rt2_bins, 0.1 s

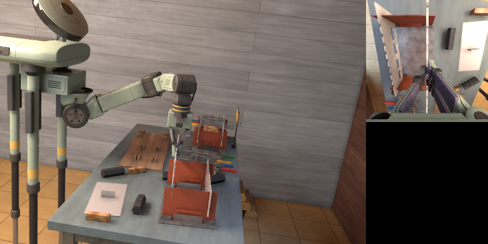R 703 -247 210, 0 0 -100, -100 -8 0, 3. Base. Camera 815 -1494 659, -8 96 -26, 99 11 11

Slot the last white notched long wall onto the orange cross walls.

0 128 128 128 128 128 128 255 128 128 128
